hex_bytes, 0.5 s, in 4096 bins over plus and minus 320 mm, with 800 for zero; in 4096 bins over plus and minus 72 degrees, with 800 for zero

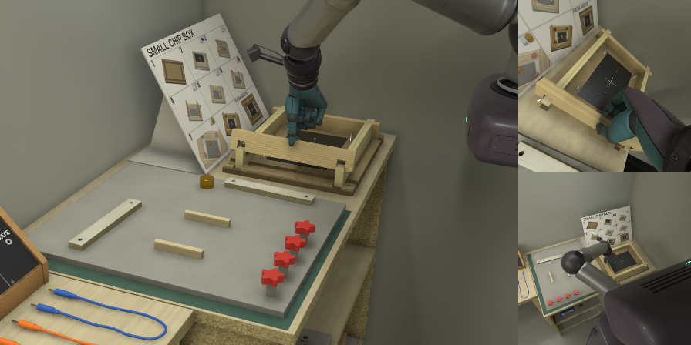R 97 538 1382, -10 97 -23, 33 25 91, 5, tips 15 33 124, 16 61 125, 7 45 63, -10 43 56, -22 41 51. Base. Camera 630, 2 41 91, 100 -4 0

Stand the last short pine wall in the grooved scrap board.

7FC81783C800800800FFF800800800800800800800800800800800800800800800800800800
